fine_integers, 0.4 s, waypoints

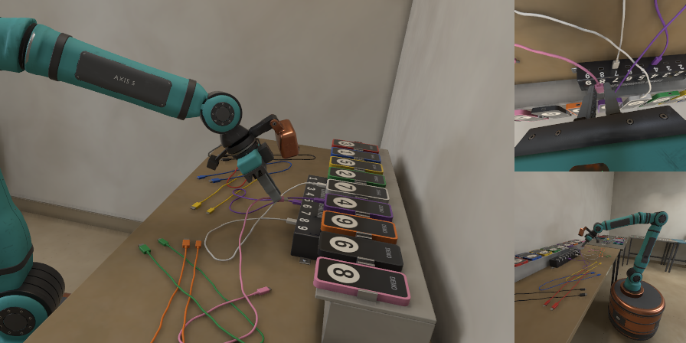R 616 36 120, 61 -4 -79, 5 100 -1, 15. Camera 495 -807 513, 8 92 -37, 99 -5 10
61630,3644,12026,560,24832,-322,1491

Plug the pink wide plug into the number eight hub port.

63090,4878,5409,2995,24675,-1051,41
